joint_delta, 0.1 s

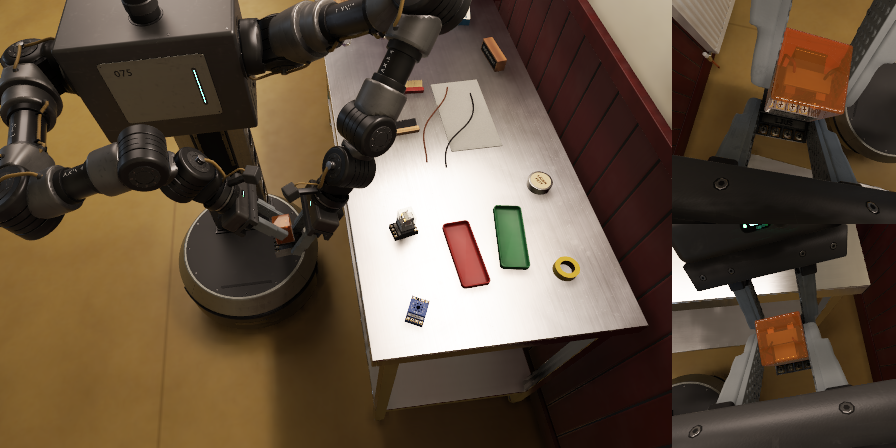R joints 93 -6 -73 94 -66 -10 -90, 454 219 1068, 12 66 -74, 98 5 20, 34. L joints -36 135 17 127 -11 16 -107, 462 247 1018, 18 -55 -82, -98 -6 -17, 39. Torso joints 704. Camera 953 301 1866, -52 3 -85, 12 99 -4

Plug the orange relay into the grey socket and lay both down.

R495495497463497533486466 L507494501496505517502462
